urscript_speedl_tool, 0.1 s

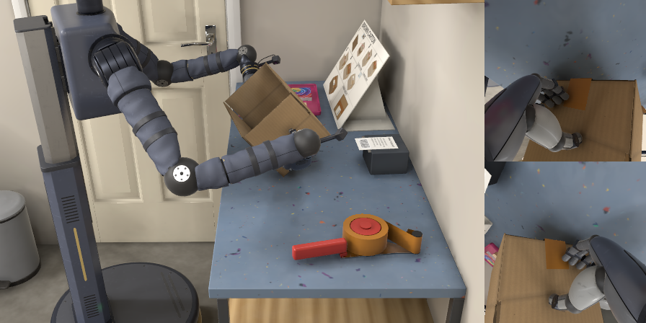R 118 765 1472, -23 0 97, 16 99 3, 59, tips 15 10 125, 21 84 125, 4 85 125, -12 85 121, -27 87 109. L 49 765 1760, 24 0 -97, 1 -100 0, 59, tips 15 -10 125, 21 -84 126, 4 -84 125, -13 -85 122, -27 -84 111. Base. Camera 889, -2 49 87, 100 4 0

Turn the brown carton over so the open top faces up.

speedl(in_tool([-0.014, 0.046, 0.019, -0.02, -0.06, 0.98]), a=5) # right
rq_move(96) # right
set_thumb([0.000, 0.000, 0.000]) # right
set_index([0.000, 0.000, 0.000]) # right
set_middle([0.000, 0.000, 0.000]) # right
set_ring([0.000, 0.000, 0.000]) # right
set_little([0.000, 0.000, 0.000]) # right
speedl(in_tool([-0.024, -0.053, -0.018, -0.02, 0.03, -1.00]), a=5) # left
rq_move(93) # left
set_thumb([0.000, 0.000, 0.000]) # left
set_index([0.000, 0.000, 0.000]) # left
set_middle([0.000, 0.000, 0.000]) # left
set_ring([0.000, 0.000, 0.000]) # left
set_little([0.000, 0.000, 0.000]) # left
set_base([0.000, 0.000, 0.00])
